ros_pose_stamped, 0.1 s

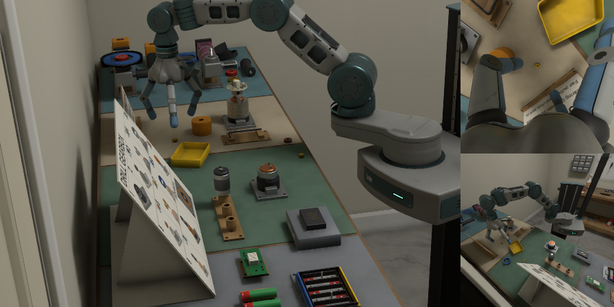R 476 -490 89, 0 -1 -100, 93 -37 0, 83, tips 0 -48 158, 124 0 138, 0 54 158, -124 0 138. Base. Camera 1201 1320 838, -40 -82 -41, -88 46 -6
pose: {position: {x: 0.4759, y: -0.4899, z: 0.0894}, orientation: {x: 0.827, y: 0.563, z: -0.002, w: 0.002}}
gripper: {position: 0.0827}
thumb: {thumb_x: 0.0000, thumb_y: -0.0481, thumb_z: 0.1577}
index: {index_x: 0.1239, index_y: 0.0000, index_z: 0.1381}
middle: {middle_x: 0.0000, middle_y: 0.0536, middle_z: 0.1579}
ring: {ring_x: -0.1237, ring_y: 0.0000, ring_z: 0.1385}
base: {forward: 0.0000, left: 0.0000, turn_left: 0.000}

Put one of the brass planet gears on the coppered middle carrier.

pose: {position: {x: 0.4757, y: -0.4905, z: 0.0871}, orientation: {x: 0.868, y: 0.496, z: -0.002, w: 0.002}}
gripper: {position: 0.0606}
thumb: {thumb_x: 0.0000, thumb_y: -0.0349, thumb_z: 0.1325}
index: {index_x: 0.1238, index_y: 0.0000, index_z: 0.1383}
middle: {middle_x: 0.0000, middle_y: 0.0415, middle_z: 0.1468}
ring: {ring_x: -0.1234, ring_y: 0.0000, ring_z: 0.1387}
